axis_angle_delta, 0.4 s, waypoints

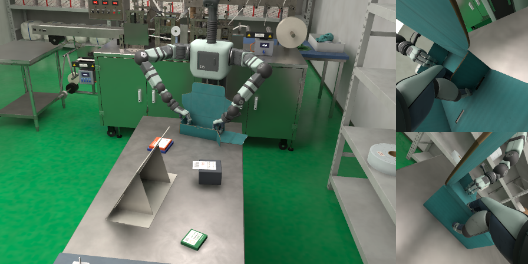R 375 -68 841, 1 16 -99, 9 98 16, 17, tips 13 29 103, 17 57 106, 3 58 106, -10 59 102. L 386 151 816, 0 0 -100, 33 95 0, 0, tips 14 -30 106, 19 -41 105, 3 -42 104, -10 -38 101. Base. Camera 2410 544 1814, -87 -23 -44, -27 96 3

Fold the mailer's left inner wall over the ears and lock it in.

right position: 0.1 0.0 0.1; rotation: 0.64 -0.72 -0.26 0.1; gripper: 0.1; thumb: 0.2 2.1 -0.9; index: 0.0 -1.8 -0.6; middle: 0.0 -1.0 -0.4; ring: 0.0 -0.3 0.0
left position: -0.2 0.1 -1.2; rotation: -0.57 0.82 -0.04 0.6; thumb: 0.1 -1.8 -0.6; index: -0.2 0.7 -0.3; middle: 0.0 0.1 0.0; ring: 0.0 0.0 0.0
